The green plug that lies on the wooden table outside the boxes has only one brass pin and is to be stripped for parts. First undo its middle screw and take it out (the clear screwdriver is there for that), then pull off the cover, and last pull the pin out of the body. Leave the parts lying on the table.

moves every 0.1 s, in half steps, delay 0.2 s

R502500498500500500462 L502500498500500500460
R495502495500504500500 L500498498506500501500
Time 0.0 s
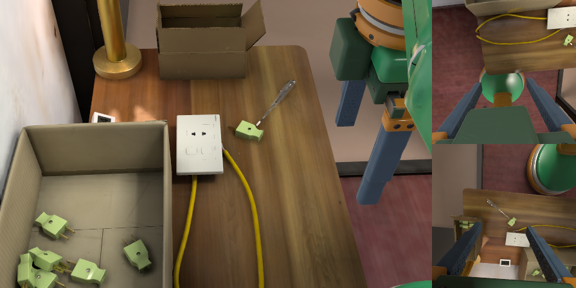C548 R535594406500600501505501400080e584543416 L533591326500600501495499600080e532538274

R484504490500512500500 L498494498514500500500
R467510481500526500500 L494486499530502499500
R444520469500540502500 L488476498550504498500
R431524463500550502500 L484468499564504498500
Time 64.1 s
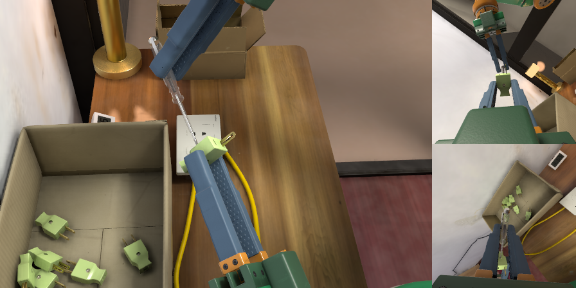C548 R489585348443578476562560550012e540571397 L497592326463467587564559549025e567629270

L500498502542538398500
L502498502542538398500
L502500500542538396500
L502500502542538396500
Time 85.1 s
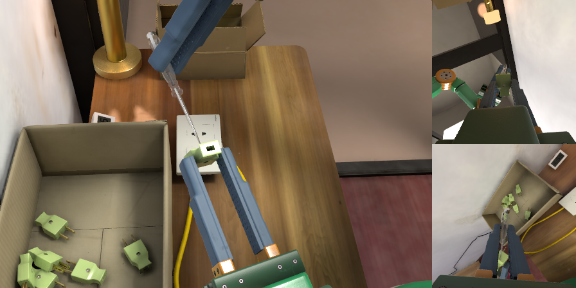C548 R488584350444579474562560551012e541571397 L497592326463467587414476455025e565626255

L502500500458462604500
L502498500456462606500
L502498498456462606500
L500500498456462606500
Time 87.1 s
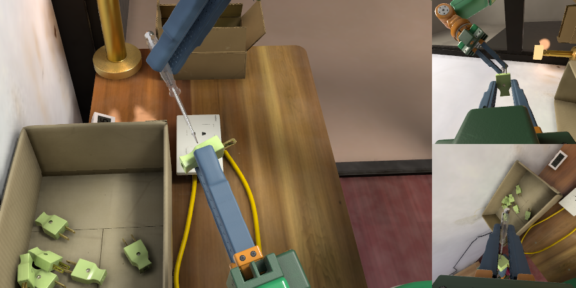C548 R488584350444579474562560551012e541571397 L497592326463467587491594531025e567630273

L502500498500500500500
R504500497
R505502493500502502500
R506502489 L502498500503502493500
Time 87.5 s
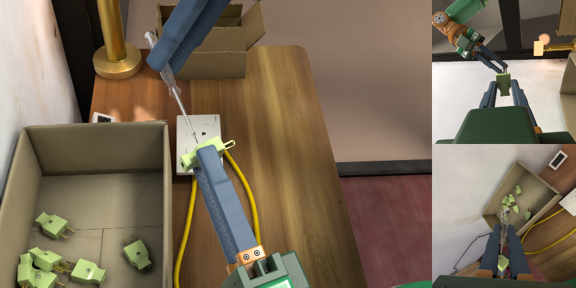C548 R488584350444579474562560551012e541571397 L497592326463467587489595531025e567630273

R506502489 L502498500517516457500
L502500500533530418500
R504500497 L502500500541536400500
R504500497 L502500500542538396500
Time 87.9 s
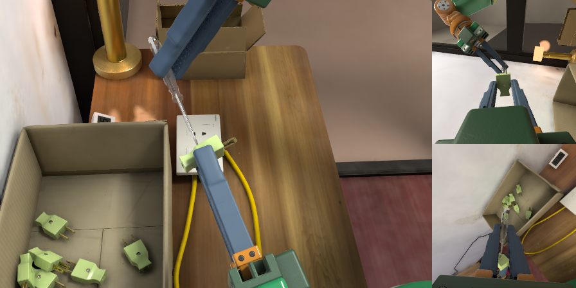C548 R489584348443578475562561550012e540571397 L497592326463468587521588542025e567630272

R504500497 L500500500544538394500
L500498500544538394500
L500500500544538394500
R506500499 L502500500542538394500
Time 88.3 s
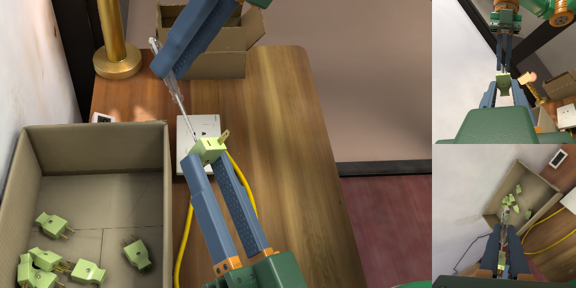C548 R489585348443578475562561550012e540571397 L497592326463467587579539548025e567630270

L502500502544540394500
R504498497 L502498500544538394500
L500498500544538394500
L502498500544540396500
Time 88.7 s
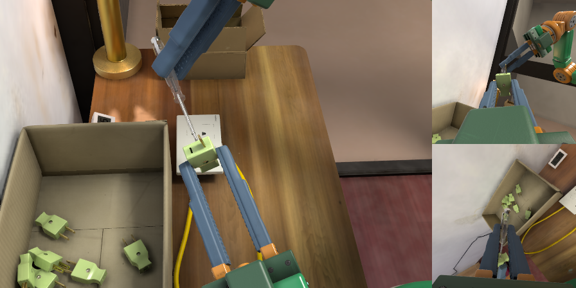C548 R489585348443579475562561550012e541571397 L497592326463468587584448517025e567629267

L502500502544540396500
L502500502542538394500
L500498500542538394500
L502498500544538396500
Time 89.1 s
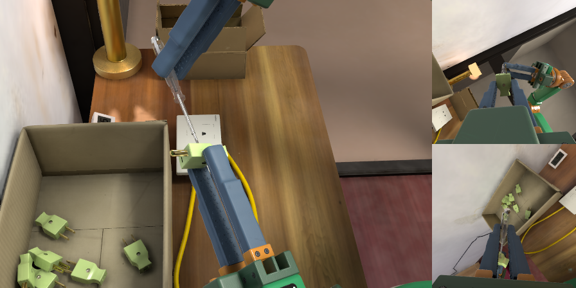C548 R489585348443579475562560550012e541571397 L497592326463467587532408479025e567629265

L502500502546538393500
L502500502544538394500
L502498502544540396500
L502498500544540394500
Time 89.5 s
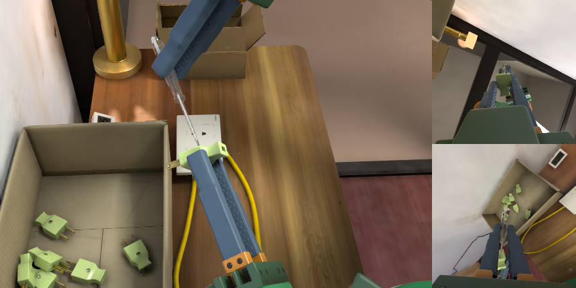C548 R489585348443579475562560550012e541571397 L497592326463468587444433451025e566628260

R500500498 L502498500544538394500
L502500502541536400500
R498498502 L500500502525522439500
R497496507 L500498500506506485500
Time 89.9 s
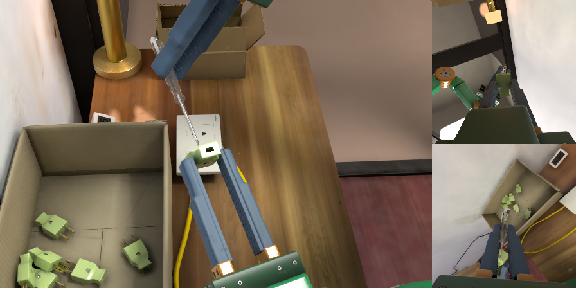C548 R489584348444579475562561550012e541571397 L497592326463467587408499461025e565627256

R497496509 L502498498484484539500
R499496506 L502500500467470582500
L502500500460464602500
R502498502 L502498500456462606500
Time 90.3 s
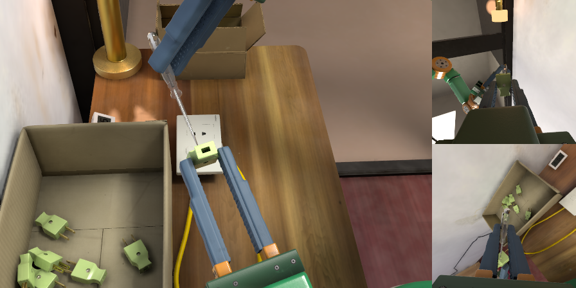C548 R488584349444579475562561550012e541571397 L497592326463467587409497460025e565626255

L502500498456462606500
L502500498458462606500
L500498500456462606500
R502500500 L500498500456462606500
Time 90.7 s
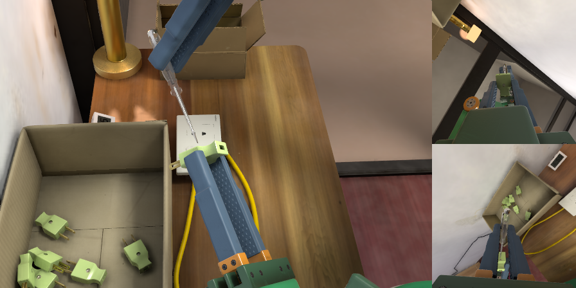C548 R489584350444579475562561550012e541571397 L497592326463467587464419454025e566629262

L502500500456462606500
L502500498458462604500
L502500498456462606500
L502500500456462606500
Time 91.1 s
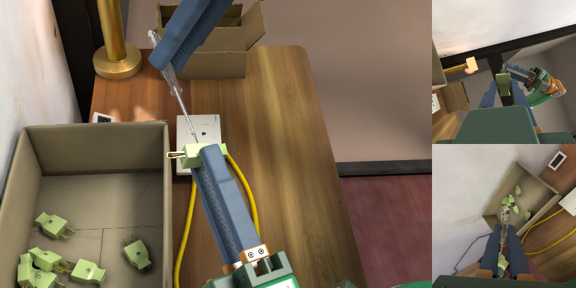C548 R489584350443579475562561550012e541571397 L497592326464467587535408480025e566629265

R502500498 L500500500458462606500
L502498500456462606500
L502498498456462606500
L502498498456462606500
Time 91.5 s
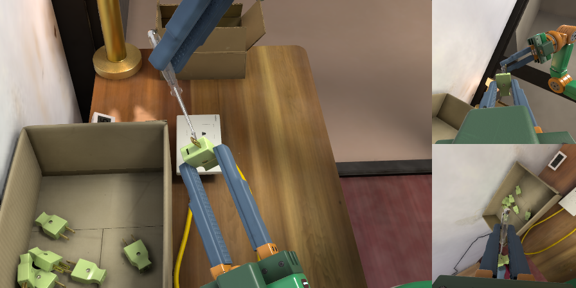C548 R489584350443579475562561550012e541571397 L497592326464468587591470527025e567629269

R500500498 L500500500458462606500
L500500500458462606500
L502500498458462604500
L502498498458462606500
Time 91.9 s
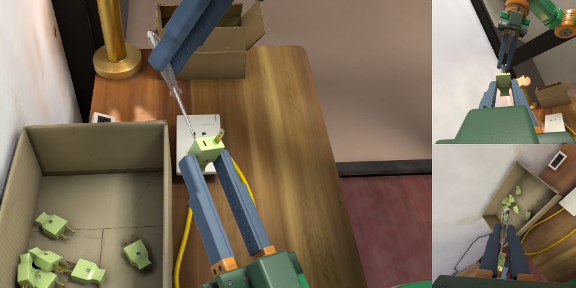C548 R488584350444579475562561550012e541571397 L497592326464468587571551548025e567629271

L502498500456462606500
L502500500459464600500
L502500498476478563500
L502500498492492524500
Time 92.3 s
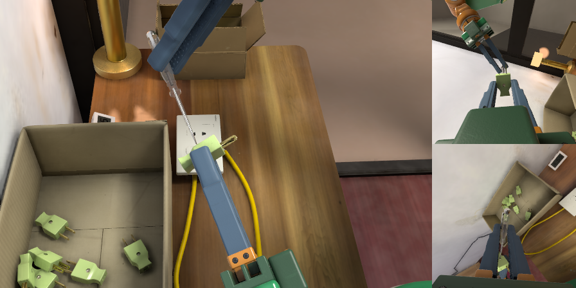C548 R488584350444579475562561550012e541571397 L497592326463468587509592537025e567630272

hold
L502498500
hold
R503502493500498500500 L502500500500500502500
R506504487 L502500500503502493500
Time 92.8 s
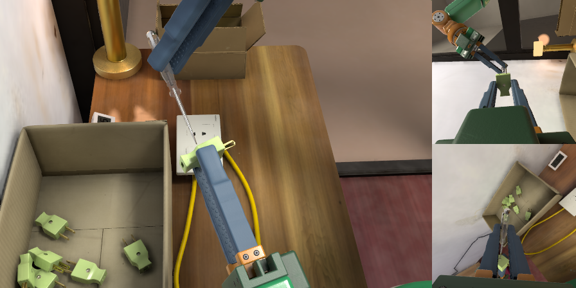C548 R488584350444579475562561550012e541571397 L497592326463468587489595530025e567630273

R506502489500498498500 L502500498517514457500
R503500493 L502500498534528420500
R502500498 L502498500541536402500
L502500500542538396500
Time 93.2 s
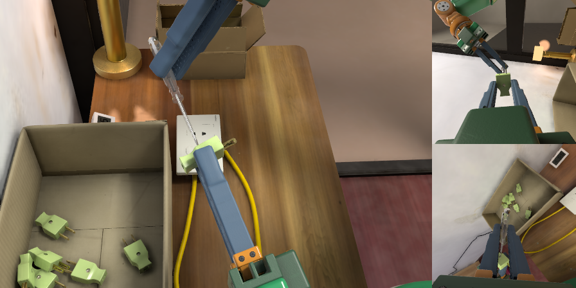C548 R489585348445579474562560551012e540571397 L497592326463468587511592539025e567630272

R504500499 L502500500542538396500
L502500500542538396500
L502498500542538396500
L500498500542538396500
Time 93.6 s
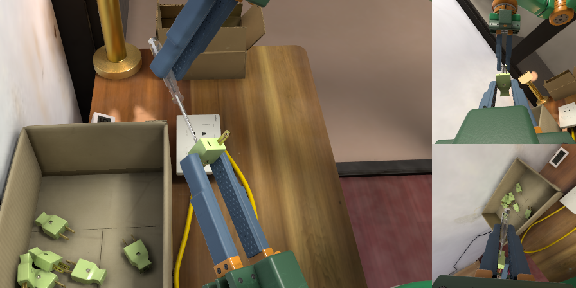C548 R489585348444579474562560551012e540571397 L497592326463468587583532547025e567630270

R504498497 L500500500542538398500
L502500502542538398500
L502500500542536398500
L502498500542538396500
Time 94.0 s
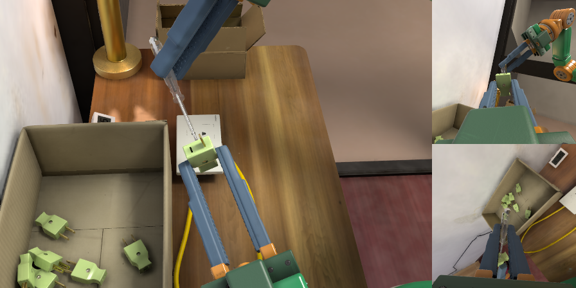C548 R489585348444579474562560551012e540571397 L497592326464467587589461523025e567629268

L502498502542538396500
L502498502542538396500
L502498502544538396500
L502498500541536404500
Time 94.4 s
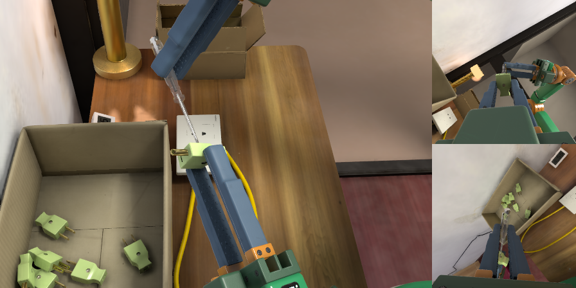C548 R489584348445579474562560551012e540571397 L497592326463468587537409482025e567629265

L502498500527522441500
L500498500511508478500
hold
L502500502
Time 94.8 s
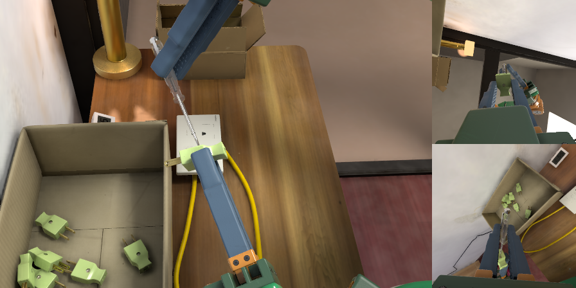C548 R489584348444579474562560551012e540571397 L497592326463467587479412458025e566629263

L502500502
L502500502501502496500
L500498502513512468500
L500498500526524435500
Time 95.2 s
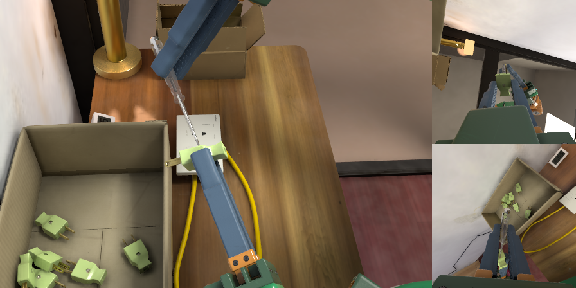C548 R489585348445579474562560551012e540571397 L497592326463467587477412457025e566629263

L502500500534530420500
L502500502533530418500
L502498502533530418500
L502498502535530415500
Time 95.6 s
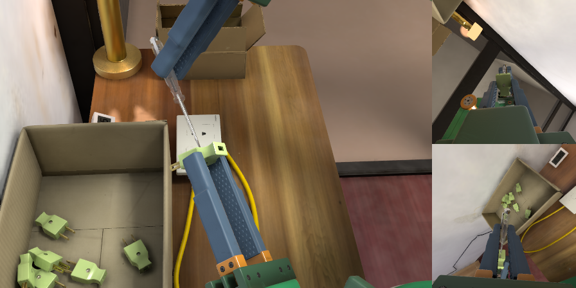C548 R489585348445579474562560551012e540571397 L497592326463467587435442451025e566628260

L500498500535530415500
R500500498 L500500500532528422500
R498498502 L500500500520518450500
R497496507 L502498500504504489500
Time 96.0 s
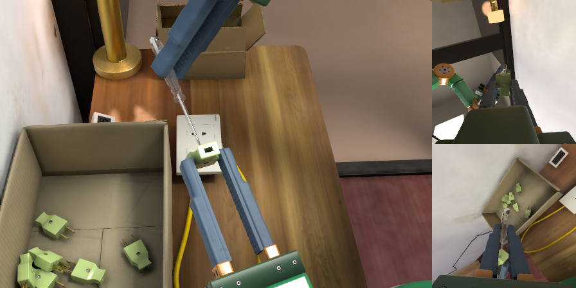C548 R489584348445579474562560551012e540571397 L497592326463467587407503462025e565627256

R499496508 L502498500484484541500
R501496508 L502498500467470582500
L502498500460464602500
L502500500458462606500
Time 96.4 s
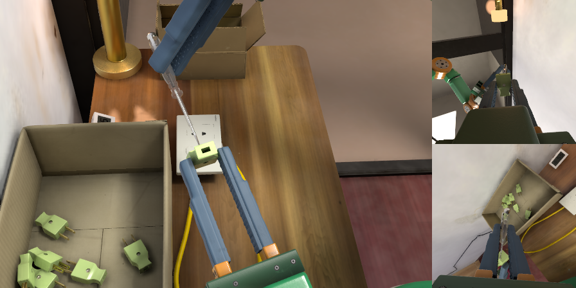C548 R489584350445579474562560551012e541571397 L497592326463467587411486457025e565627257

L502500500456462606500
L500500500456462606500
L500500500456462606500
R502500500 L502500498458462604500
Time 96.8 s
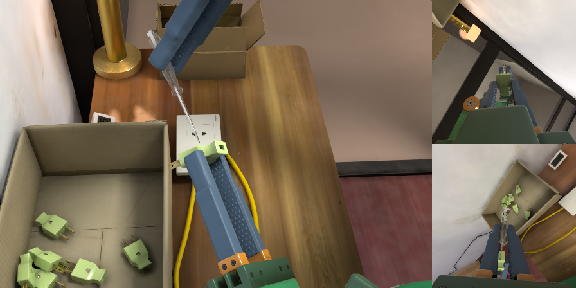C548 R489584350445579474562560551012e541571397 L497592326463467587455424453025e566628261

L502498498456462606500
L502498500456462606500
L500500500456462606500
L502500500456462606500
